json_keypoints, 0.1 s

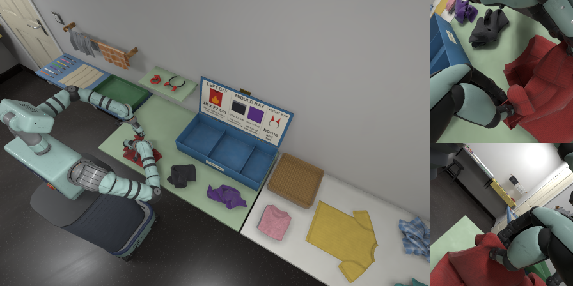R 334 -51 135, 0 42 -91, 0 91 42, 2, tips 12 34 103, 16 49 105, 2 49 105. L 446 -47 136, 0 18 -98, 1 98 18, 2, tips 13 -34 103, 15 -48 104, 4 -48 104. Base. Camera -81 -924 1385, 48 28 -83, 51 -86 1
{"right": {"points": [334.1, -101.6, 243.9, 334.2, -60.8, 130.5, 334.2, -40.7, 139.9], "thumb": [12.0, 34.2, 102.7], "index": [16.2, 49.0, 105.1], "middle": [2.3, 49.1, 104.7]}, "left": {"points": [445.6, -69.4, 253.8, 446.0, -36.8, 137.8, 445.9, -58.1, 133.8], "thumb": [13.0, -33.8, 102.8], "index": [15.2, -48.1, 104.3], "middle": [3.8, -48.0, 104.1]}, "base": [0.0, 0.0, 0.000]}

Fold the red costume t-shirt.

{"right": {"points": [332.3, -127.1, 229.3, 332.5, -80.3, 118.4, 332.4, -62.6, 127.7], "thumb": [17.0, 61.2, 88.7], "index": [16.7, 27.9, 94.9], "middle": [3.4, 39.7, 100.2]}, "left": {"points": [443.8, -92.0, 241.0, 444.4, -58.7, 125.3, 444.2, -78.3, 121.4], "thumb": [16.6, -59.3, 89.2], "index": [16.9, -29.4, 95.3], "middle": [4.0, -39.7, 100.1]}, "base": [-0.1, 0.0, 0.000]}
